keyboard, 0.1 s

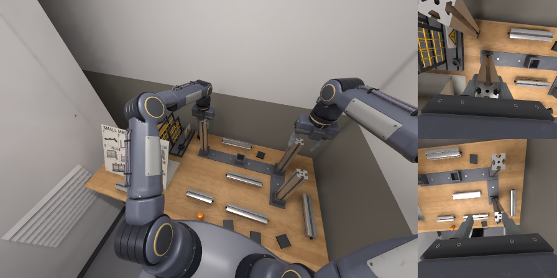R 347 438 354, 0 100 0, 95 0 -30, 65. L -28 578 609, 0 100 0, 95 0 -30, 40. Base. Camera 839, 0 75 66, 100 0 0

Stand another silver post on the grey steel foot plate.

L> f1 z25
